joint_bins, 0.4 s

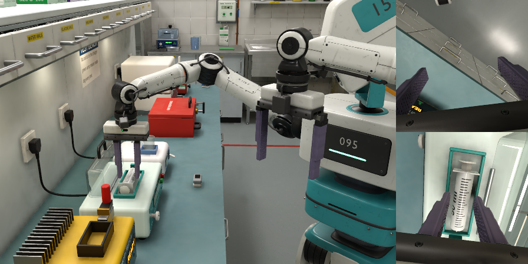R joints -30 121 15 75 -60 80 -50, 445 -553 151, 1 -1 -100, 70 -71 1, 43. L joints 136 5 -97 77 -45 98 -108, 372 -28 334, 0 0 -100, 0 100 0, 128. Torso joints 372. Camera 1081 450 698, -64 -69 -33, -73 68 0

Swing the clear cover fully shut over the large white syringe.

217 122 100 188 72 122 169 60 128 127 128 126 128 129 127 255 127
